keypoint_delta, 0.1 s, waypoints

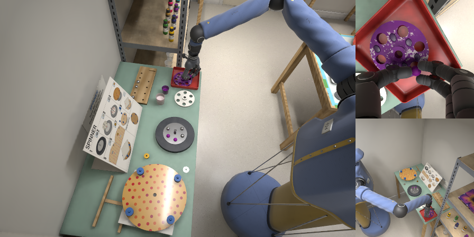R 150 1081 993, 0 100 0, 72 0 69, 8, tips 0 -17 158, 15 15 160, -15 14 159. Base. Camera 1114, 5 85 52, 100 -6 0

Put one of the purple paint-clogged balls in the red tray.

R500514500506500506494500494t500503499i500496498m500497498 B500500500
